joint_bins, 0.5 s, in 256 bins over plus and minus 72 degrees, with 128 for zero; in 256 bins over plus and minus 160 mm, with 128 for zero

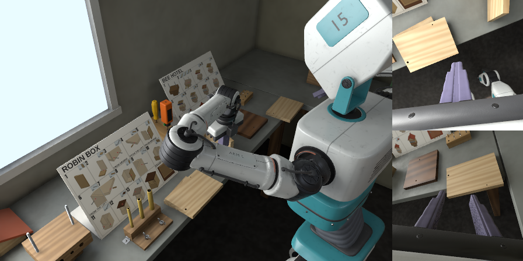R joints 53 105 -80 84 -21 46 -47, 417 -576 153, 66 37 -66, 3 -88 -47, 51. L joints 123 48 -110 124 -74 75 69, 385 153 231, 12 -11 -99, -5 -99 10, 0. Torso joints 378. Base. Camera -192 797 985, 59 -53 -61, -67 -74 -1

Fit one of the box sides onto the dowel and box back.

132 105 80 100 219 149 90 96 128 128 128 128 128 128 128 1 128 128 128 128
